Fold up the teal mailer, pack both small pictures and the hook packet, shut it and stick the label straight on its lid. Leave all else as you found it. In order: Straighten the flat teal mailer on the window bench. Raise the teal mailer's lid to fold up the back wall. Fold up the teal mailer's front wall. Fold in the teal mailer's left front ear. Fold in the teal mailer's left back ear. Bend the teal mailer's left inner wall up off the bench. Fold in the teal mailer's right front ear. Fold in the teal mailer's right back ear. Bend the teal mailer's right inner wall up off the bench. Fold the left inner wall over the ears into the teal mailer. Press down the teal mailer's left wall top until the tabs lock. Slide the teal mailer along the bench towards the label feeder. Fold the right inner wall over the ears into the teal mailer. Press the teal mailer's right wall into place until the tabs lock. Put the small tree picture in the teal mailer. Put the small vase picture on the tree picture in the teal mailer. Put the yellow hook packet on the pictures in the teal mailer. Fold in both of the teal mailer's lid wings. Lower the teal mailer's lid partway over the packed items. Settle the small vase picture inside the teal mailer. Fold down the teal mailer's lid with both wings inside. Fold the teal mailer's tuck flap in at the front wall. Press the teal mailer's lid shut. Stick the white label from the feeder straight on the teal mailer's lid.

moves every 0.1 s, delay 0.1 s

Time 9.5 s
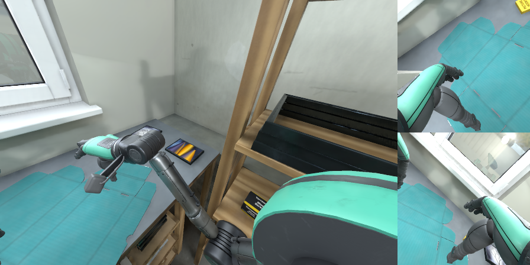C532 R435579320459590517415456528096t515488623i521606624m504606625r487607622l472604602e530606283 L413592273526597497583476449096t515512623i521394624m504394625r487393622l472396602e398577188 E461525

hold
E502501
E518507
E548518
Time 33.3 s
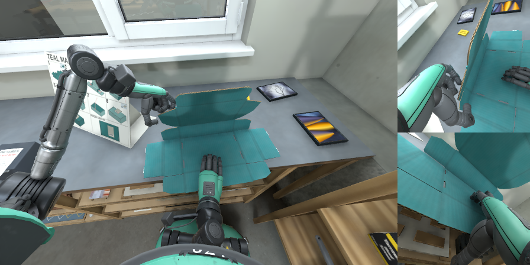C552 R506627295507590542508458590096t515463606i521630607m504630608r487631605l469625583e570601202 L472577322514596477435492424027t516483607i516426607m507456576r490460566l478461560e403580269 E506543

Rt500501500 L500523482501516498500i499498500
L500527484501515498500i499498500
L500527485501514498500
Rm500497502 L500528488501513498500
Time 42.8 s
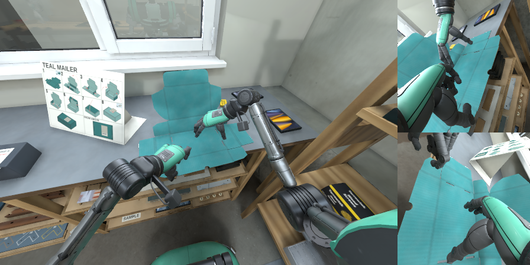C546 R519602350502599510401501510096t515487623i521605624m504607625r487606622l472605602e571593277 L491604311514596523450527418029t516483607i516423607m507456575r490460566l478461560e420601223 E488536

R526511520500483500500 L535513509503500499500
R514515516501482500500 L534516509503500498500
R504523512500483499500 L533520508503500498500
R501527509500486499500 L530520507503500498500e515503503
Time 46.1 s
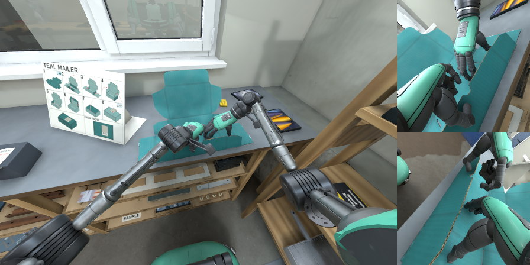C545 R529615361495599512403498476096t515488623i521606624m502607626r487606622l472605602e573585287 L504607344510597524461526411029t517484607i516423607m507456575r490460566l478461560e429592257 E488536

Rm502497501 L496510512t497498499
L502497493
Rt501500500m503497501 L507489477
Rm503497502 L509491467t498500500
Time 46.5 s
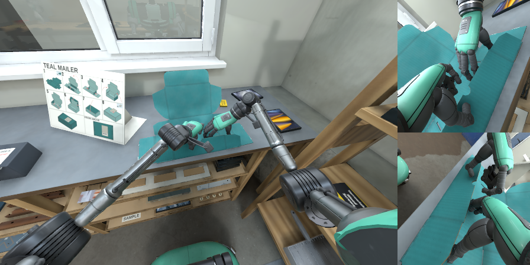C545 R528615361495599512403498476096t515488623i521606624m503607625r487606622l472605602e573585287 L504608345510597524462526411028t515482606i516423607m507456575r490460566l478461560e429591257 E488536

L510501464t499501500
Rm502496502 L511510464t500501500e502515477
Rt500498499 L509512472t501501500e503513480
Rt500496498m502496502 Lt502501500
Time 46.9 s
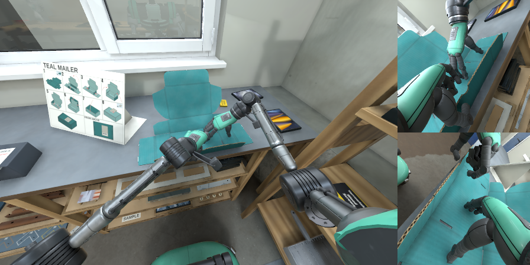C545 R528615361495599512403498476096t516488623i521606624m504607625r487606622l472605602e573585287 L508608331510596524462526411028t514482606i516423607m507456575r490460566l478461560e429595250 E488536

Rm503496502 L501503498
hold
Rt500499499 L500501501
hold
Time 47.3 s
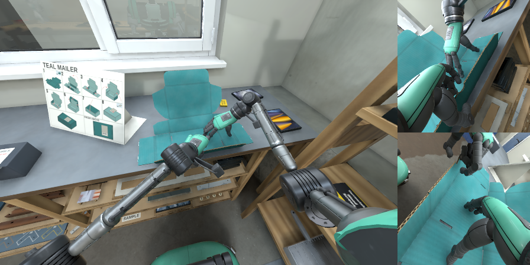C545 R528615361495599512403498476096t516485621i521606624m504607625r487606622l472605602e573585286 L508609329510597524462526411028t516483606i516423607m507456575r490460566l478461560e429597247 E488536

Rt499500500 Lt500501500
Rt499502502
Rt500503502m503495502 L500501502
Rt500503502
Rt500504502
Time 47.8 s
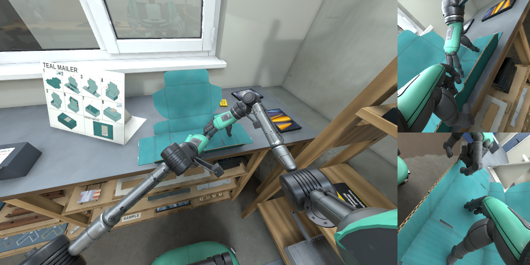C545 R528615361495599512403498476096t515485621i521606624m504607625r487606622l472605602e573585286 L508609329510597524462526411029t516483607i516423607m507456575r490460566l478461560e429597247 E488536

Rt500505502
Rm502494503 L497500500
Rt501505502 L482499497499501500500
Rt501505501 L466499493498501501500
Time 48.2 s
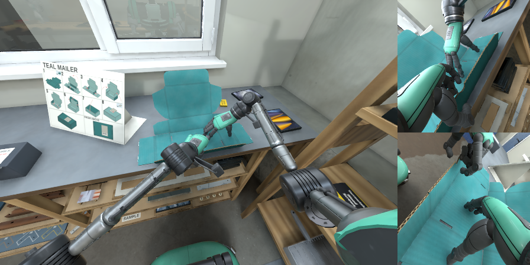C545 R528615361495599512403498476096t515486622i521606624m504607625r487606622l472605602e573585286 L508609329510597524462526411029t516484607i516423607m507456575r490460566l478461560e429597247 E488536

Rt501505501 L457498491498501501500
Rt501505501 L456498491498501501500
Rm503493502 L456498491498501501500
Rt501504501 L457499492497501501500
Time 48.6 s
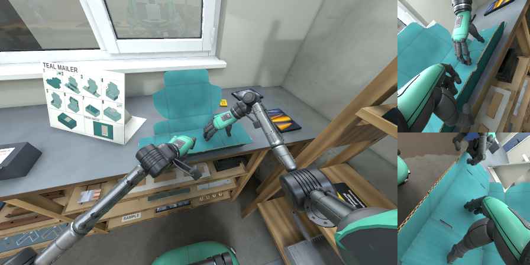C545 R529615361495599512403498476096t515488622i521606624m504607626r487606622l472605602e573585287 L493608325510597522460524412029t516484607i516423607m507456575r490460566l479461560e417595241 E488536

L457501497
Rt500500499 L460503505
Rt500497499m502493501 L472503521
Rt499495498 L488501536
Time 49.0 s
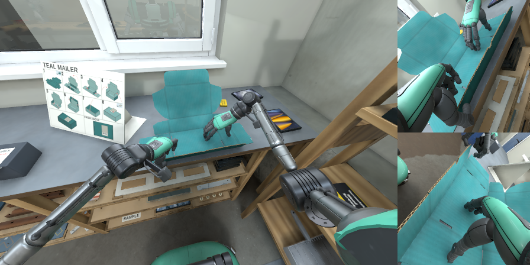C545 R528615361495599512403498476096t515489622i521606624m504607626r487606622l472605602e573585287 L475609323509598520459522411029t516484607i516423607m507456575r490460566l479461560e404590234 E488536

Rt499495499 L506500542
L520501539
L531501531
L538501522
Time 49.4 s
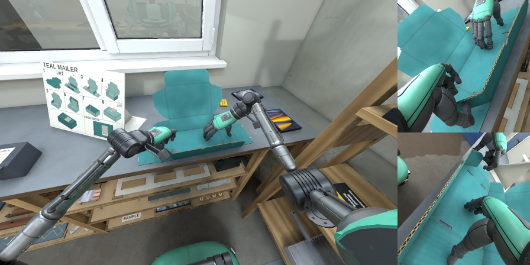C545 R528615360495599512403498476096t514484621i521606624m504606625r487606622l472605602e573585286 L476609338509598519459521411029t516484607i516423607m507456575r490460566l479461560e409589244 E488536

Rt501500500 L543500511500500500500t502499500
Rt501501500m503495503 L541498503
L517483503498496500500t502499500e513496515
L488468507497492500500
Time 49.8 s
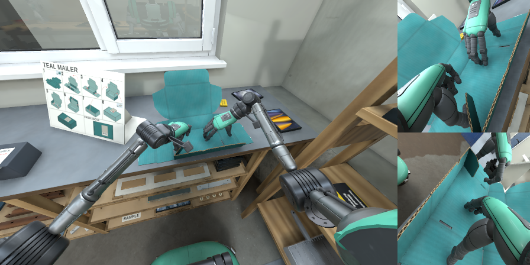C545 R528615360495599511403498476096t515484621i521606624m504606625r487606622l472605602e573585286 L491609343509598518458520411029t515484607i516423607m507456575r490460566l479461560e421591253 E488536

L462472507495489498500
L450488502494488495500
L444499500493487493500
Rt500501501m502493502 L444501500493487493500t499501500
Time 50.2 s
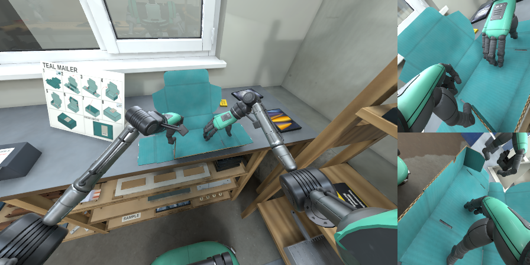C545 R528615361495599512403497476096t515484621i521606624m504607625r487606622l472605602e573585286 L480599345509599514471516406028t517483607i516423607m507456575r490460566l479461560e418588255 E488536

Rt500503502 L447502506494487493500
L451503513494488494500
Rt500504502 L461503529495490495500
Rt501504502 L472503543496493496500
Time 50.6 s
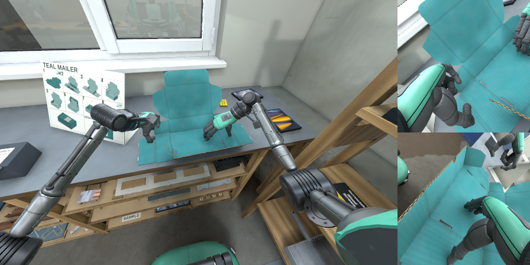C545 R528615361495599512403498476096t515485622i521606624m504607625r487606622l472605602e573585287 L459600346518598507490509401029t516484607i516423607m507456575r490460566l479461560e410587250 E488536

Rt501504501 L481507552495494498500
Rt501504501 L486512550494494499500
Rt501505501 L494517533495496500500
L500519514
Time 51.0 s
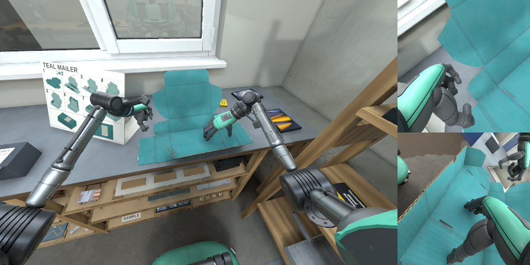C545 R528615361495599512403498476096t515486622i521606624m504607625r487606622l472605602e573585286 L449602364521598501500501400029t516484607i516423607m507456575r490460566l479461560e415581262 E488536

L503514502
Rt501504502
Rt501504502 L501501501
hold
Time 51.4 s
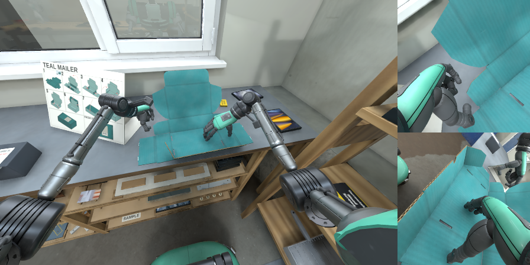C545 R528615361495599512403498476096t515487623i521606624m504607625r487606622l472605602e573585287 L449608367521598500501500400029t516484607i516423607m507456575r490460566l479461560e418580264 E488536

Rm502492502
hold
L501501501
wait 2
L502510502
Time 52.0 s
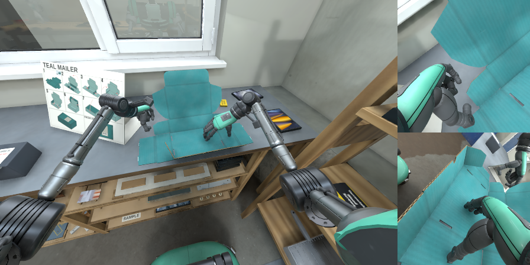C545 R528615361495599512403498476096t515488623i521606624m504607625r487606622l472605602e573585287 L450608367521598500501500400029t516484607i516423607m507456575r490460566l479461560e418580264 E488536

L505518499500499500500
L512516488500498500500
L518506477500497501500
Rt501503501 L523499472500498502500
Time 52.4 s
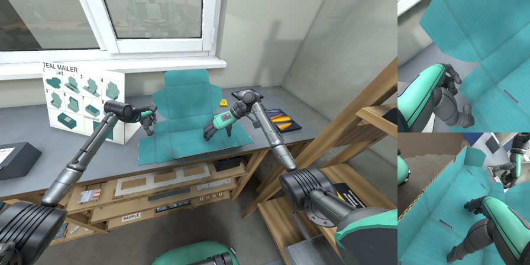C545 R528615360495599512403498476096t515488623i521606624m504607625r487606622l472605602e573585286 L453612364521598501503500400029t516484607i516423607m507456575r490460566l479461560e419583261 E488536

L527496473499498504500
L535498479498500506500
Rm503493503 L542500487498501508500m499500501e514501507
L545503497498501508500i500502500m499500502e520497515
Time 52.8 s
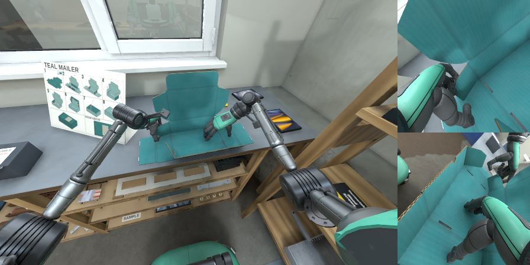C545 R529615361496599512403499476096t516488623i521606624m504604625r487606622l472605602e574585287 L463609355514599502506501400030t516484607i516421608m507457572r490460566l479461560e419587257 E488536

Rm503497502 L545504505498501509500i500502500m499500503
L542502511498501509500m500500501
Rm502497502 L539499509499502508500
Rt499501500 L522483496500504505500t501500500
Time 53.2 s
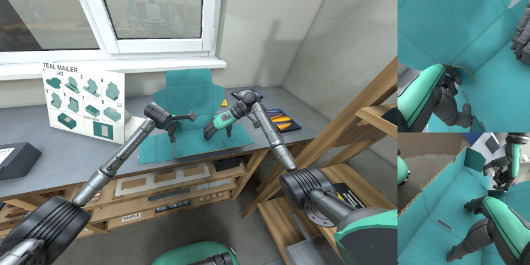C545 R528615361495599512403498476096t516489624i521606624m505604626r487606622l472605602e573585287 L479610356503600500506500400028t515484607i516424608m506457575r490460566l479461560e429585264 E488536

L504469482501507502500e487495501
Rt499500500m502497502 L487470480502512499500e470496493
Rm502497501 L476480487503516499500i500499500
Rt499499500 L470490494503518499500
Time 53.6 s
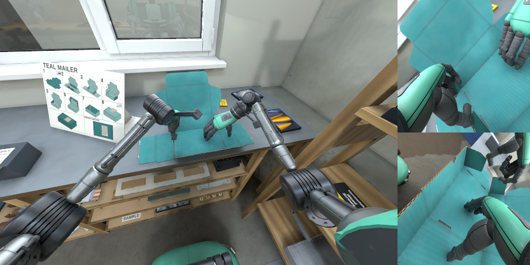C545 R528615361495599512403498476096t516489624i521606624m504605626r487606622l472605602e573585287 L480600350500600503493503400028t516484607i516424608m506457575r490460566l479461560e427583266 E488536

Rm501498501 L470495498504519499500
Rm501499501 L470497500504519498500
L470497500504518498500
Rt499499499m502500501 L469498499504518498500
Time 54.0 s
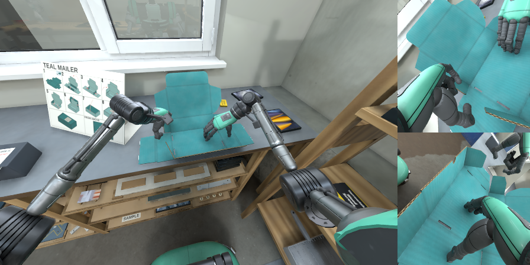C545 R528615361495599512403498476096t516489623i521606624m504605625r487606622l472605602e573585287 L468597349503600508468509406029t516484607i516423608m506457575r490460566l479461560e414583259 E488536

L468501498503518499500
L467509495502518500500
Rt499499500 L466516492500519500500
Rm502500502 L466522490499519501500
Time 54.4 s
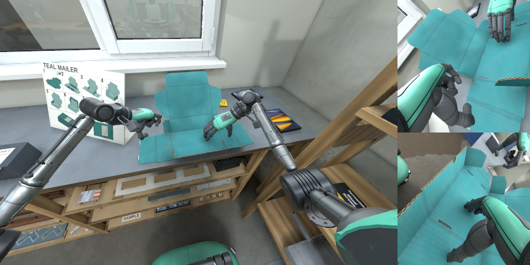C545 R528615361495599512403498476096t515488623i521606624m504605625r487606622l472605602e573585287 L455599347507599511445513418029t516484607i516423608m506457575r490460566l479461560e404580252 E488536

Rm502501502 L468525490498519501500
Rt499500500 L477535491498519501500
L486541493499517501500
Rm501502501 L494530496499511500500
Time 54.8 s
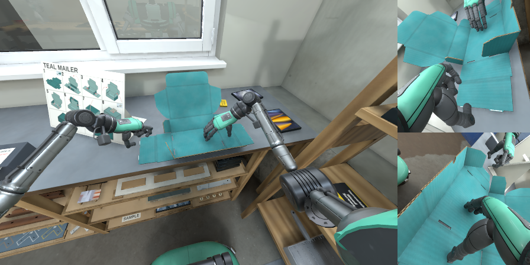C545 R529615361495599512403498476096t515488623i521606624m504605626r487606622l472605602e573585287 L444611342508599507425511435029t516484607i516423608m506457575r490460566l479461560e399579246 E488536

L498512500
L500502501500501500500
hold
Rm501503500
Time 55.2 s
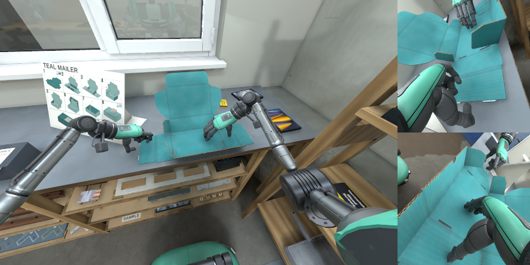C545 R529615361495599512403498476096t515489623i521606624m504605626r487606622l472605602e573585287 L443616341509599507420511440029t516484607i516423608m506457575r490460566l479461560e399580246 E488536

Rt500499499 L500502502
L501506504
Rm502503501 L502510506500502500500
L502510505
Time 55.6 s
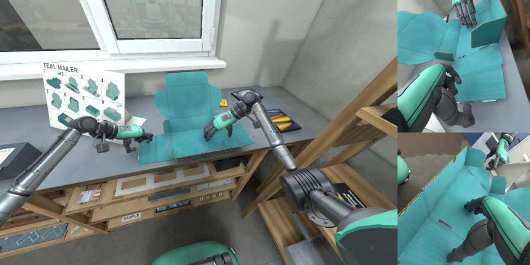C545 R529615361496599512403498476096t515488623i521606624m504606625r487606622l472605602e573585287 L443617342508599507420511441029t516484607i516423608m506457575r490460566l479461560e400581246 E488536

Rt500501501i500499500m501500501 L501508503
Rt500506502i500497501m500498501 L500506501
Rt500510503i500495502m500497501 L500505501
R500511499
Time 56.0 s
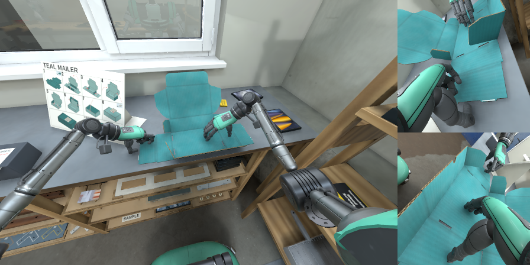C545 R529615361496599512403499476096t515489623i521604625m504605625r487606622l472605602e573585287 L444620343509599507419511442029t516484607i516423608m506457575r490460566l479461560e401581247 E488536

Rt501507502i500498501m500498501 L500502501
Rt501504501i500499500m501499501
Rt501503501i500501500 L500501501
Rt501501501m501500501
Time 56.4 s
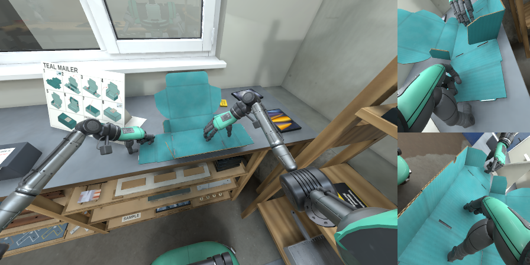C545 R529615361496599512403499476096t515490623i521603625m503606625r487606622l472605602e573585287 L444621343509599507419511442029t516484607i516423608m506457575r490460566l479461560e401582247 E488536

Rt501501500 L500503502
Rt500501500 L500504502
Ri500502499 L500504501
Rt501500500 Lt499500500
Rt501499500 L500504501499500500500
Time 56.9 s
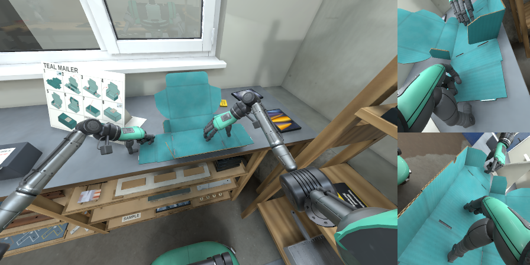C545 R529615361496599512403499476096t514490623i521603625m503605624r487606622l472605602e573585287 L444621343508599507419511442029t516484607i516423608m506457575r490460566l479461560e401582247 E488536

hold
hold
L503503502t499500500
Rm501501501 L505502503
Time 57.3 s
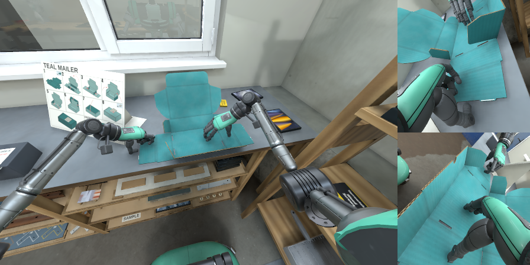C545 R529615361496599512403499476096t514489623i521603625m503605624r487606622l472605602e573585287 L444621343508599506419510442028t516483607i516423608m506457575r490460566l479461560e401581247 E488536

L508501503
L507500503
L505500502
L504500502
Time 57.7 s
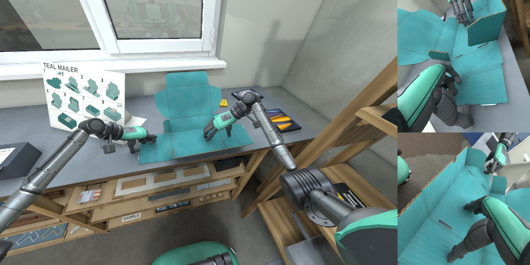C545 R529615361496599512403499476096t515489623i521602625m503605625r487606622l472605602e573585287 L446621343508600506419510442030t515485607i516423608m506457575r490460566l479461560e402582248 E488536

L504496502501500498500t501499500
L504492502502500497500
L504489502502500497500t502498499
L504488502502500497500
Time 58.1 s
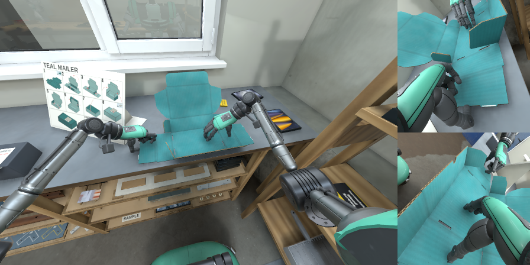C545 R529615361496599512403499476096t515489623i521602625m503605625r487606622l472605602e573585287 L446618343510599508420513442031t514485608i516423608m506457575r490460566l479461560e402582248 E488536

L507486503502500497500t503497498
L510485503502500496500t503496498
L513484504502500496500
L515485504502500496500t503496498
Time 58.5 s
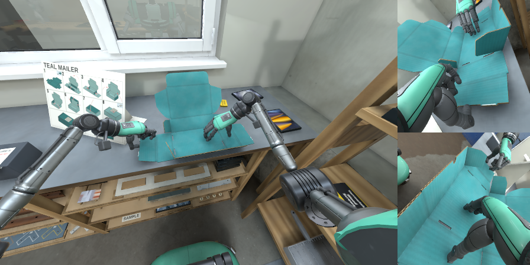C545 R529615361496599512403499476096t515488623i521602625m503604625r487606622l472605602e573585287 L448613344514598511420518442030t515485608i516423608m506457575r490460566l479461560e402581247 E488536

L517486505502500497500
L518489505501500497500t502496498
L519491505501500497500
L516494504
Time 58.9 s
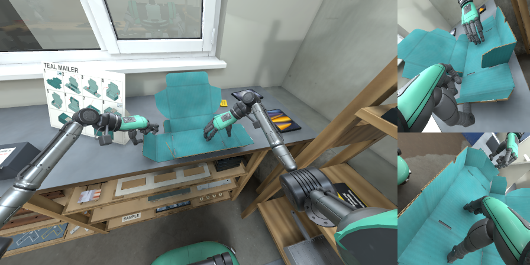C545 R529615361496599512403499476096t514488623i521602625m503605625r487606622l472605602e573585287 L452606345518598513421522443027t517482606i516423608m506457575r490460566l479461560e402581249 E488536

L500498501500499500500
L482502497498499503500t500502500
L473511495496500505500t499503501
L476521495496500505500
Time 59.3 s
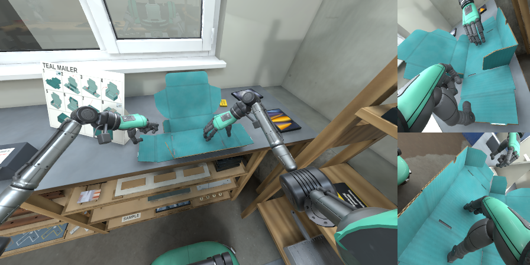C545 R528615360496599512403499476096t515489623i521603625m503605624r487606622l472605602e573585287 L450605344516598512421520442026t517481606i516423608m506457575r490460566l479461560e401580249 E488536

L484530497496500504500t499502501
L491532499497500504500
L497524501
L500514502499500502500
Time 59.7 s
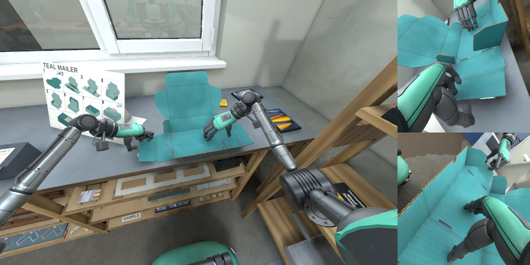C545 R529615361496599512403499476096t515489623i521603625m503605624r487606622l472605602e573585287 L444617343510599507420512442028t516483607i516423608m506457575r490460566l479461560e401581247 E488536

L501509502
L502508502499500501500
hold
hold
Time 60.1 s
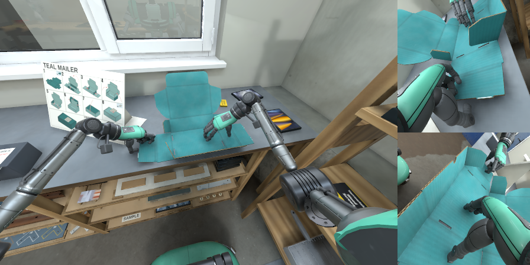C545 R529615361496599512403499476096t515489623i521603625m503605625r487606622l472605602e573585287 L444620343509599506420511442028t516483607i516423607m506457575r490460566l479461560e402582247 E488536

hold
L503501502
L507501502
L509500503
L509499503
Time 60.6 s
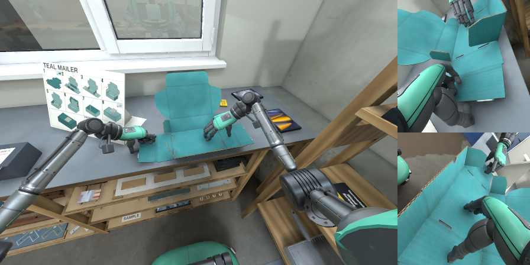C545 R529615361496599512403499476096t515489623i521603625m503605625r487606622l472605602e573585287 L446620343509599506419511442028t516483607i516423608m506457575r490460566l479461560e402582248 E488536

L507497504501500499500
L507494503
L509485503502503497500
L512476502503506494500
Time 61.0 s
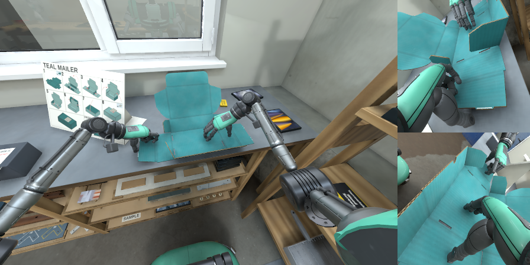C545 R529615361496599512403499476096t515488623i521603625m503605624r487606622l472605602e573585287 L449619344509599507420512442028t516483607i516423608m506457575r490460566l479461560e403582249 E488536

L514471503504506493500
L516472504504503493500
L518473505504501494500
L520475506504500493500
